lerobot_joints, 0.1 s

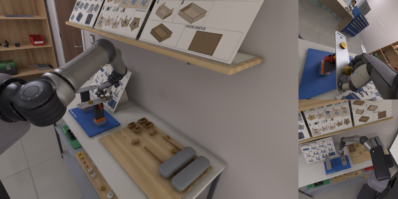R joints 115 18 14 65 18 -61 -113, 558 -137 171, 0 0 -100, -6 100 0, 19, tips 14 17 91, 14 61 92, 5 37 62, -8 34 55. Torso joints 820. Base. Camera -292 -486 655, 88 9 -47, 13 -99 5
{"j1.pos": 115.1, "j2.pos": 18.5, "j3.pos": 13.6, "j4.pos": 64.8, "j5.pos": 18.4, "j6.pos": -60.6, "j7.pos": -113.2, "grip.pos": 23, "thumb_x.pos": 14.0, "thumb_y.pos": 17.5, "thumb_z.pos": 90.9, "index_x.pos": 14.3, "index_y.pos": 60.5, "index_z.pos": 92.0, "middle_x.pos": 5.4, "middle_y.pos": 36.9, "middle_z.pos": 62.1, "ring_x.pos": -8.2, "ring_y.pos": 33.9, "ring_z.pos": 55.2, "t1.pos": 820.0, "forward.pos": 0.0, "left.pos": 0.0, "turn_left.pos": 0.0}

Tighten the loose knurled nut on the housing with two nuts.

{"j1.pos": 115.4, "j2.pos": 18.4, "j3.pos": 13.4, "j4.pos": 65.2, "j5.pos": 18.5, "j6.pos": -60.1, "j7.pos": -112.8, "grip.pos": 15, "thumb_x.pos": 14.0, "thumb_y.pos": 22.5, "thumb_z.pos": 90.9, "index_x.pos": 14.3, "index_y.pos": 55.5, "index_z.pos": 92.0, "middle_x.pos": 5.4, "middle_y.pos": 37.0, "middle_z.pos": 61.6, "ring_x.pos": -8.2, "ring_y.pos": 33.8, "ring_z.pos": 54.9, "t1.pos": 820.0, "forward.pos": 0.0, "left.pos": 0.0, "turn_left.pos": 0.0}
